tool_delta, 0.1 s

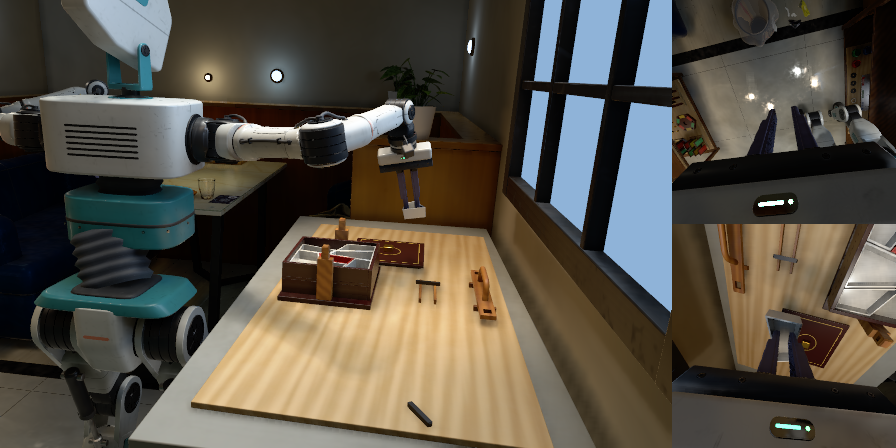R 209 327 1331, 23 94 25, -97 20 14, 16. L -725 336 1660, 0 100 1, 98 0 -19, 28. Base. Camera 519, 1 27 96, 100 -4 0

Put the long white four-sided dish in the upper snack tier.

R500500499500500500507 L500500500 B500500489
